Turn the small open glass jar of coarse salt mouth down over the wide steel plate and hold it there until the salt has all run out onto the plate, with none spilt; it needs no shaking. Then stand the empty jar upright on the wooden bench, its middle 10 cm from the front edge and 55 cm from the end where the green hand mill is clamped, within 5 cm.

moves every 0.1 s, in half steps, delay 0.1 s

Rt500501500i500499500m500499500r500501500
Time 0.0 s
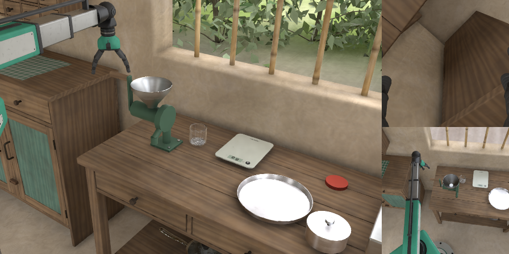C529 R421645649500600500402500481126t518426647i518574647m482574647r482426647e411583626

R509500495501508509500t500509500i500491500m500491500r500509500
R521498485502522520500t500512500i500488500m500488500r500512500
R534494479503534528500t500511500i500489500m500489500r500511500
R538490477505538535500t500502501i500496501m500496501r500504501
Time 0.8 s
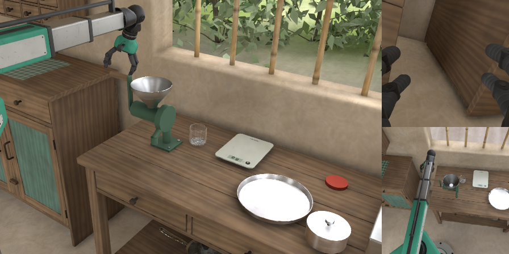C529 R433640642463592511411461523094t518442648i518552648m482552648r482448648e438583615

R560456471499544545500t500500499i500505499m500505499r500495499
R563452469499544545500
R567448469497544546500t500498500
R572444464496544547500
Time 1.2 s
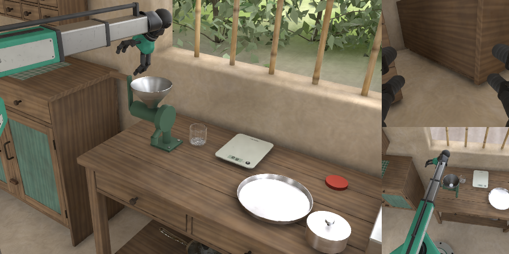C529 R445629636440575528442435549101t518441646i518558647m482558647r482442647e462583602

R575444462493544546500
R578442460491542547500
R584442456490540548500
R587444454487540548500
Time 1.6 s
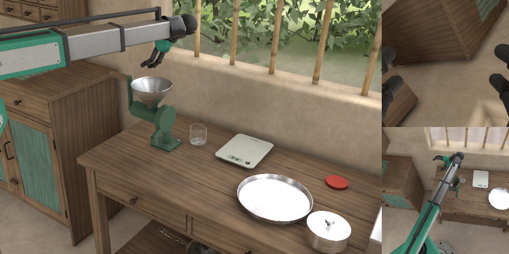C529 R462616628429554546487426566103t518440647i518560646m482560646r482441647e484583586

R586448453486540546500
R587450450486538546500
R590452448486536546500
R592454444484534547500
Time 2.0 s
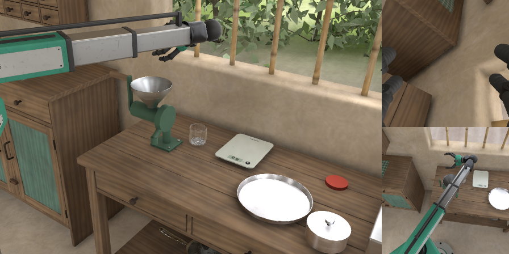C529 R482604617430534563533438571103t518440647i518560646m482560646r482440647e501583568

R591456442484532547500
R591458442485532549500
R591462442485530549500
R590464443485528549500
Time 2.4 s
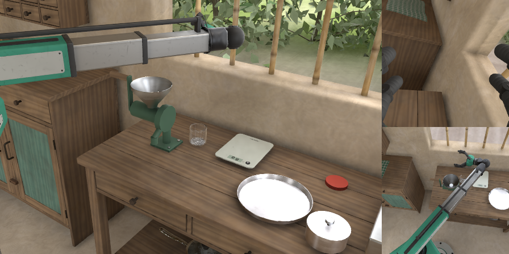C529 R503595605438519576568465564103t518440647i518560646m482560646r482440647e517583550

R579470450488524542500
R566476458491520536500
R547482469493514527500
R529488482496508516500
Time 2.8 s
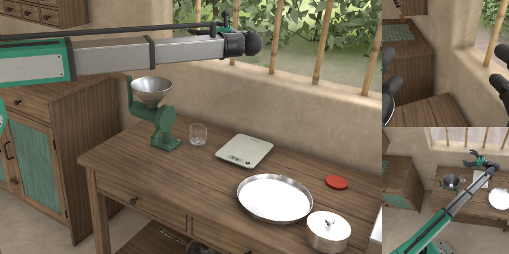C529 R520588594447508585585494553103t518440647i518560646m482560646r482440647e528583535

R515494491498504508500
R505498497499502503500
hold
hold
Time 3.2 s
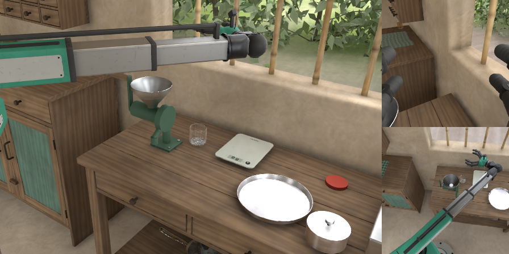C529 R523587593450507586586500551103t518440647i518560646m482560646r482440647e530583532

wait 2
R500502500
R500506500e500506500
R500514500e500514500
R500522500e500522500
R500528500e500528500
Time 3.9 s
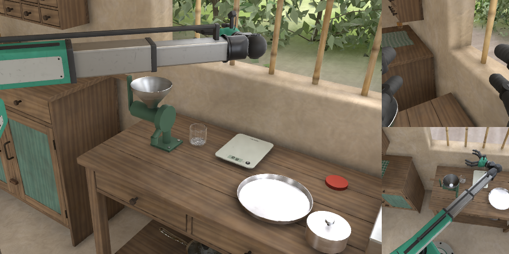C529 R523589593449507586586500551103t518440647i518560646m482560646r482440647e530584532

R500534500e500534500
R500540500e500538500
R500544500e500542500
R500550500e500542500
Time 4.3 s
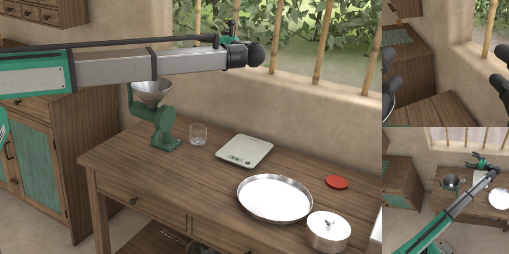C529 R523596593449507586586500551103t518440647i518560646m482560646r482440647e530592532

R500556500e498544501
R500554500e498542501
R500550500e500542500
R500550500e500542500
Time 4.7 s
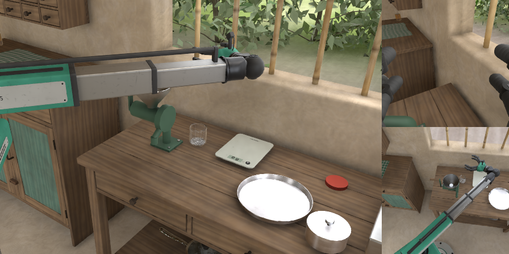C529 R523607593450508586586500551103t518440647i518560646m482560646r482440647e530602532

R500548500e500542500
R500546500e500542500
R500546500e500542500
R500548500e500542500
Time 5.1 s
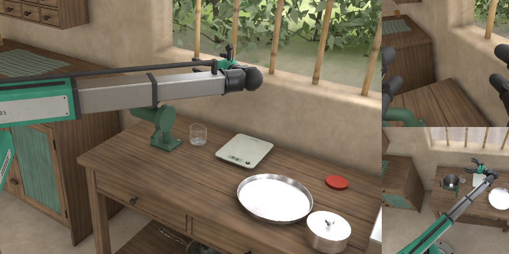C529 R523617593450508586586500551103t518440647i518560646m482560646r482440647e530612532

R500548500e500542500
R500548500e500542500
R500548500e500542500
R500550500e500542500
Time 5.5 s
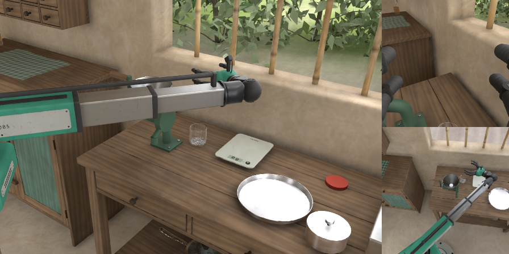C529 R523627593450508586586500551103t518440647i518560646m482560646r482440647e530622532

R500550500e500542500
R500550500e500542500
R500546500e500542500
R500546500e500542500
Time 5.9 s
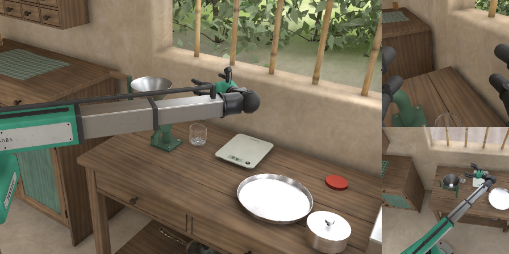C529 R523637593450508586586500551103t518440647i518560646m482560646r482440647e530632532

R500548500e500542500
R500550500e500542500
R500548500e500542500
R500548500e500542500
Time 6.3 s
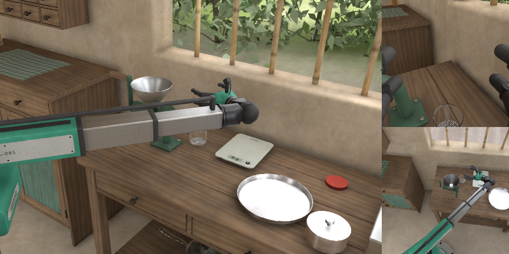C529 R523647593450508586586500551103t518440647i518560646m482560646r482440647e530642532

R500550500e500542500
R500548500e500542500
R500548500e500542500
R500548500e500542500
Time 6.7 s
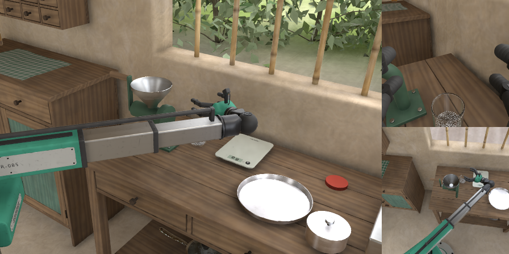C529 R523657593450508586586500551103t518440647i518560646m482560646r482440647e530652532

R500548500e500542500
R500548500e500542500
R500548500e500542500
R500548500e500542500
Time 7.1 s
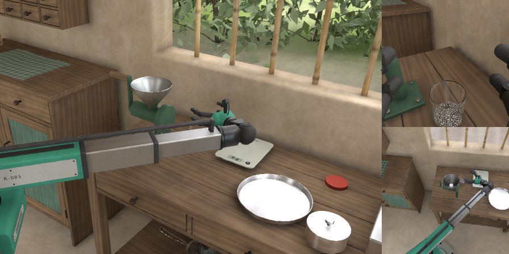C529 R523667593450508586586500551103t518440647i518560646m482560646r482440647e530662532

R500548500e500542500
R500546500e500542500
R500542500e500542500
R500534500e500540500
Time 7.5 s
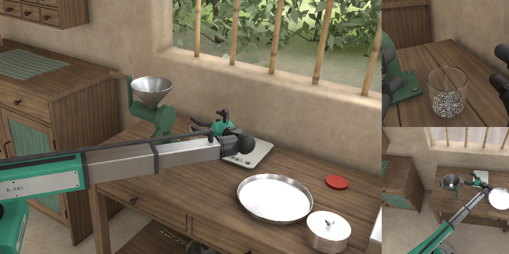C529 R523677593450508586586500551103t518440647i518560646m482560646r482440647e530672532

R500526500e500530500
R500516500e500518500
R500508500e500510500
R500504500
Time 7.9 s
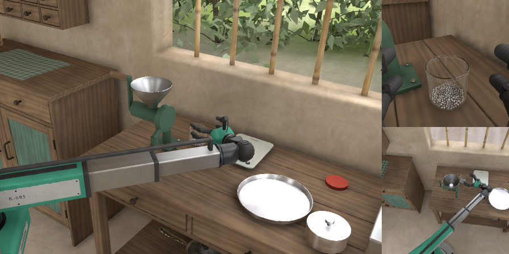C529 R523683593449507586586500551103t518440647i518560646m482560646r482440647e530679532

hold
hold
R497506507497500499500t500507500i500495500m500495500r500505500
R494516513493502497500
R488530523489502493500t500505500i500495500m500495500r500505500
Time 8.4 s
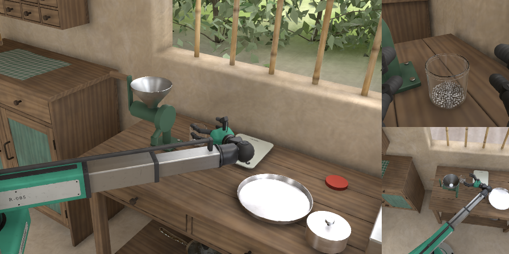C529 R523684593449508586586500551101t518442647i518559646m482559646r482441646e530679532

R484540531485502490500i500495500m500495500r500505500
R481544535482504490500i500494500m500494500r500505500
R483544534479504489500t500501500r500505500
R484540531482502490500t500502500i500494500m500494500r500505500
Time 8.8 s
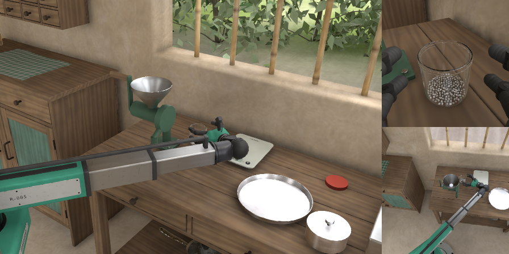C529 R519692599452520586587500549090t518446647i518552646m482552646r482448646e525680538

R488532523486502492500t500503499i500495500m500495500r500506500
R491522517490502495500t500504500i500495500m500495500r500505500
R495512510493500497500t500504500i500495500m500495500r500505500
R498506504496500498500t500504500i500495500m500495500r500505500
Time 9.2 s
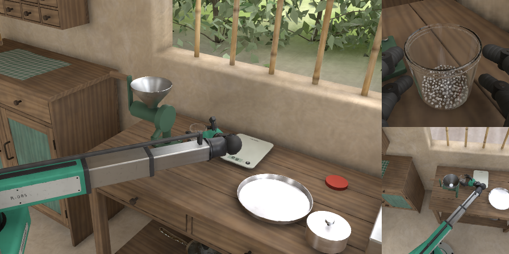C529 R517699605455532583588500547081t518450646i518546646m482546646r482454646e521679544

Rt500504500i500495500m500495500r500505500
Rt500504500i500495500m500495500r500505500
Rt500504500i500495500m500495500r500500501
Rt500504500i500500501m500500501r500500501
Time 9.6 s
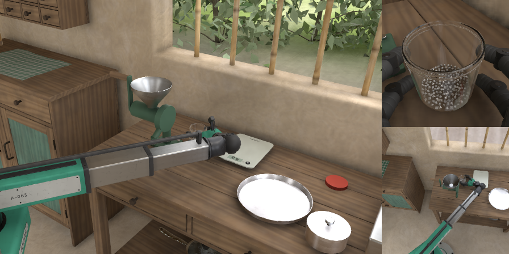C529 R516700605455533583588500548071t518454647i518541646m482541646r482457646e521679545

Rt500505500i500501500m500501500r500501500
Rt500503500i500494500m500494500r500506500
Rt500510499i500483497m500483497r500516498
Rt500516497i500472494m500472494r500525495
Rt500518497i500472494m500472494r500527495
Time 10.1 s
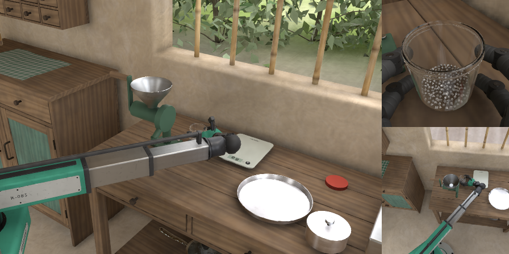C529 R516700605455533583588500547065t518458647i518539646m482539646r482458647e521679545

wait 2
R500494500501502502500
R500488500504502502500
R501480497508506505500
R501472495512510504500
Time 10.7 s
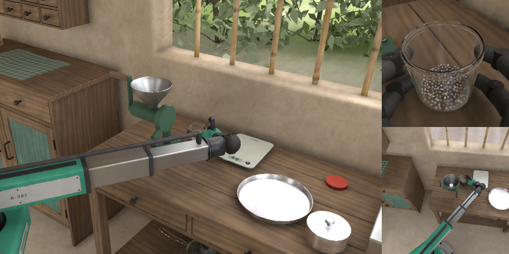C529 R516699605456531584588500547064t518458646i518538646m482539646r482458647e520679544

R506460482518514506500
R513454471520518509500
R520454455520522509500
R528460441518524506500
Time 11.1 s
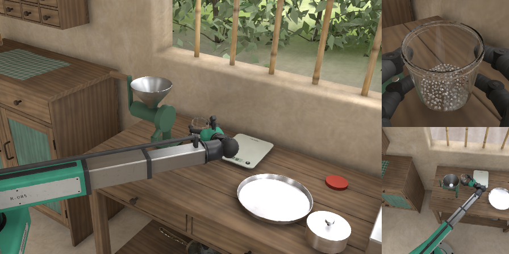C529 R518691602464518591593500537064t518458646i518538646m482539646r482458647e517679537

R536470432514526503500
R541480428508528502500
R543488427504528500500
R545494431502530499500
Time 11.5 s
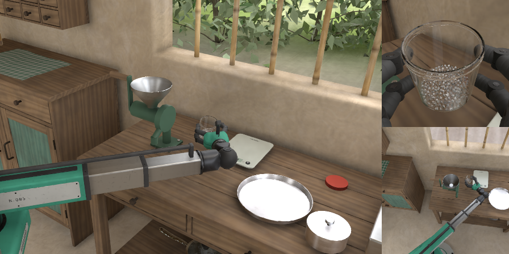C529 R526684588482507598598500518064t518458646i518538646m482539646r482458647e513679520

R547496432500530500500
R546496433500530500500
R547498434500532500500
R547498434501532502500
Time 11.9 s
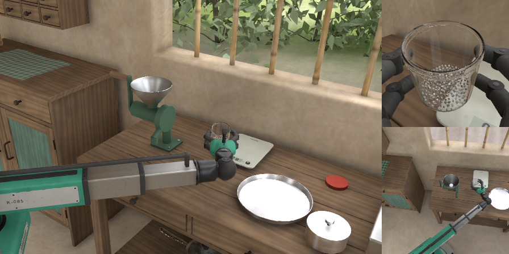C529 R537683572505506600600500495064t518458646i518538646m482539646r482458647e510679506

R547498434500530500500
R548500433500530500500
R547500434500532500500
R547500434500532500500
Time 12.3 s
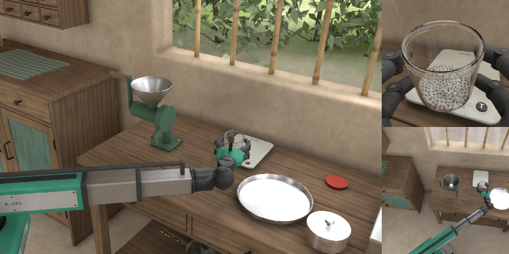C529 R549683557528506596596500472064t518458646i518538646m482538646r482458647e507679495

R545502435500532500500
R544502434500532500500
R543502432500530500500
R542504435498530501500
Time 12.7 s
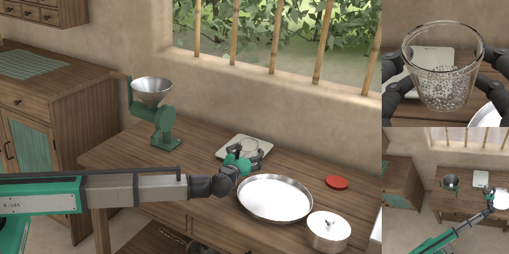C529 R560683542550506586586500450064t518458646i518538646m482538646r482458647e504679487

R542508435497532502500
R539508437497530502500
R531508446497524502500
R524508458498520504500
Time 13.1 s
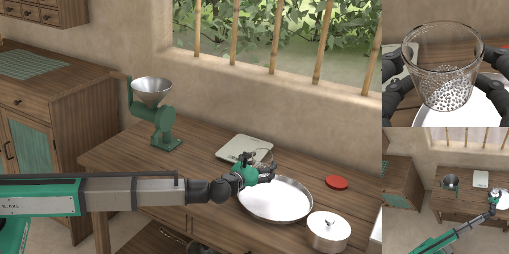C529 R570684527568509573573500431064t518458646i518538646m482538646r482458647e503679481

R516508472498514504500
R510506482498508501500
hold
R501500497500502500500
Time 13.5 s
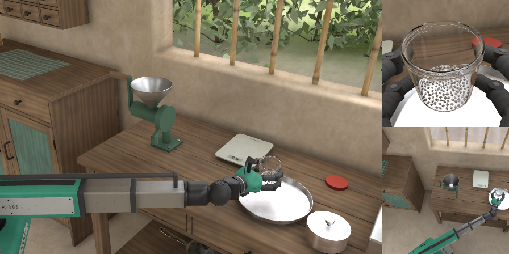C529 R574686520575511565565500424064t518458646i518538646m482538646r482458647e502679479

hold
hold
hold
hold
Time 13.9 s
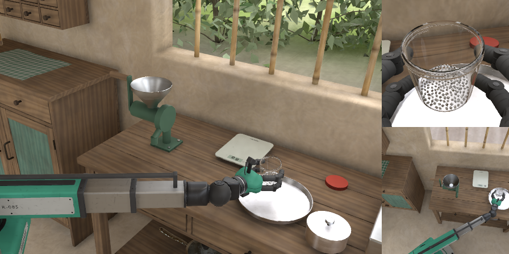C529 R574686520576511564564500423064t518458646i518538646m482538646r482458647e502679479

R500500500505500504500
R500500500513502511500
R500500500524504520500
R498500501534504529500
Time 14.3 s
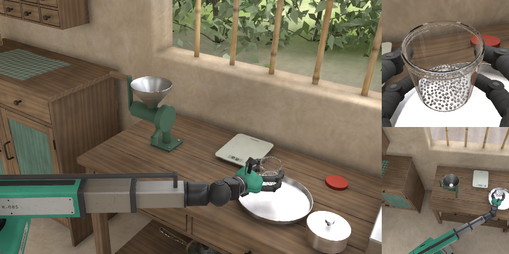C529 R574686520576511564564506423064t518458646i518538646m482538646r482458647e502679479

R500500500543506537500
R500500500550508540500
R500500500551508542500
R500500500552508543500
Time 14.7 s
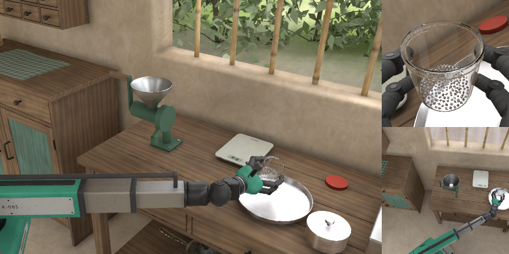C529 R574686520576512564553546429064t518458646i518538646m482539646r482458647e502679479

R500500500552508543500
R500500500551508542500
R500500500547508539500
R500500500545506536500
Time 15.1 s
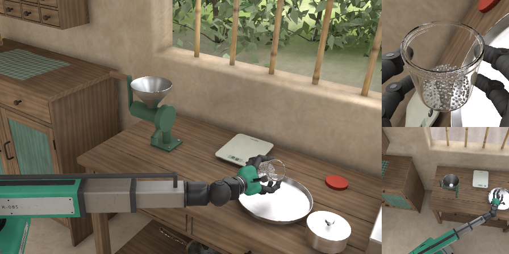C529 R574686520576512564527583452064t518458646i518538646m482539646r482459647e502679479

R500500500540506532500
R500500500534506529500
R500500500529504525500t500520497i500472494m500472494r500529494
R500500500527504521500
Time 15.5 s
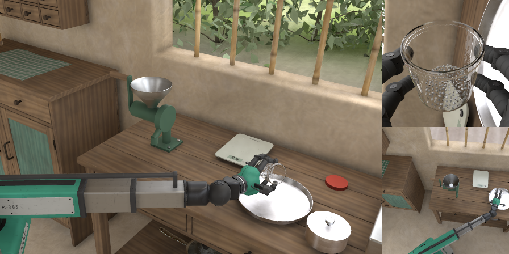C529 R574686520576512564502598480064t518458646i518538646m482539646r482459647e502679480

R500500500524504520500
R498500501524502520500
R500500500524502520500
R500500500524504520500
